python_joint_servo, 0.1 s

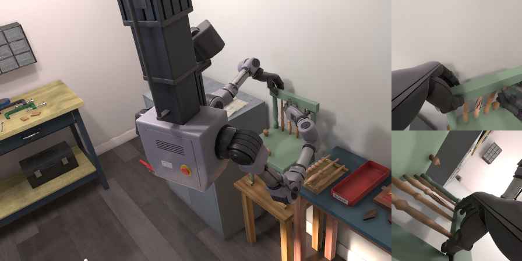R joints 21 12 84 -95 42 23, 670 -178 204, 100 3 0, -3 100 0, 79, tips 18 -1 125, 25 94 126, 5 94 126, -15 94 122, -38 92 108. L joints 72 -16 39 24 -73 5, 740 -40 240, -15 -48 -86, -94 35 -3, 19, tips 15 -31 124, 22 -65 125, 5 -66 125, -12 -66 122, -32 -65 109. Torso joints 478. Base. Camera -773 -714 1110, 64 55 -53, 56 -81 -16
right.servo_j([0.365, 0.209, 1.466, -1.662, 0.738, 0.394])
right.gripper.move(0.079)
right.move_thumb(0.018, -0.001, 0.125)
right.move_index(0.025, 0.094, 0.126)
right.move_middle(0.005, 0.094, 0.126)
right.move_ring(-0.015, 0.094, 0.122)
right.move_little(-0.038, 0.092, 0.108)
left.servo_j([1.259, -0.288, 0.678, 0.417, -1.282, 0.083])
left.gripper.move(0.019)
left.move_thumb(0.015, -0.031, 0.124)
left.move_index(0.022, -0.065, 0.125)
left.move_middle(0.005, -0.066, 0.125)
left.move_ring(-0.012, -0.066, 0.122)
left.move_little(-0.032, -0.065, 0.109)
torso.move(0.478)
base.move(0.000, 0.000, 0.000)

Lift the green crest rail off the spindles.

right.servo_j([0.370, 0.213, 1.477, -1.678, 0.742, 0.416])
right.move_thumb(0.014, -0.001, 0.125)
right.move_little(-0.037, 0.093, 0.108)
left.servo_j([1.239, -0.290, 0.728, 0.411, -1.294, 0.082])
left.gripper.move(0.004)
left.move_thumb(0.021, -0.070, 0.103)
left.move_index(0.020, -0.041, 0.115)
left.move_middle(0.005, -0.053, 0.120)
left.move_ring(-0.012, -0.059, 0.120)
left.move_little(-0.032, -0.063, 0.109)
